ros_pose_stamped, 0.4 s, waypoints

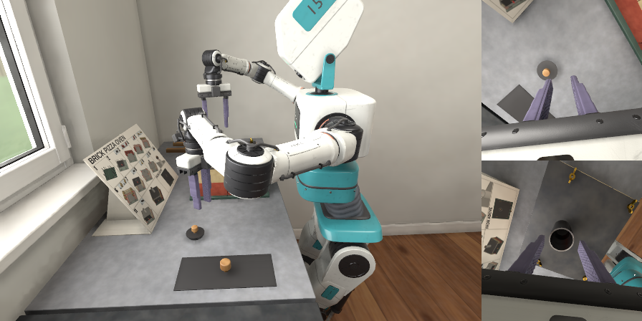R 463 -131 257, 0 1 -100, -91 -41 -1, 70. L 438 225 106, -1 0 -100, -39 -92 0, 38. Base. Camera 211 901 521, 14 -92 -37, -99 -14 -3
right_pose: {position: {x: 0.4631, y: -0.1314, z: 0.2568}, orientation: {x: -0.839, y: 0.544, z: 0.001, w: 0.004}}
right_gripper: {position: 0.0699}
left_pose: {position: {x: 0.4380, y: 0.2252, z: 0.1060}, orientation: {x: 0.980, y: -0.198, z: -0.002, w: 0.001}}
left_gripper: {position: 0.0382}
base: {forward: 0.0000, left: 0.0000, turn_left: 0.000}

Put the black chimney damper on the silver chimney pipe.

right_pose: {position: {x: 0.4631, y: -0.1314, z: 0.2565}, orientation: {x: -0.839, y: 0.544, z: 0.001, w: 0.003}}
left_pose: {position: {x: 0.4613, y: 0.2593, z: 0.0830}, orientation: {x: 0.983, y: -0.185, z: 0.000, w: -0.002}}
